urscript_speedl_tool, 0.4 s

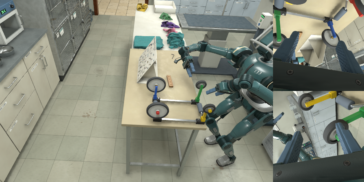R 447 819 1162, 22 38 -90, -3 92 39, 62. L 487 740 847, -44 79 43, -90 -36 -26, 69. Base. Camera 1882, 2 66 75, 100 -4 0

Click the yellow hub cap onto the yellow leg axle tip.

speedl(in_tool([0.055, -0.046, -0.034, -0.51, 0.14, 1.23]), a=5) # right
rq_move(98) # right
speedl(in_tool([-0.061, 0.024, 0.055, 0.19, 0.50, -0.90]), a=5) # left
rq_move(95) # left
set_base([0.000, 0.000, 0.000])
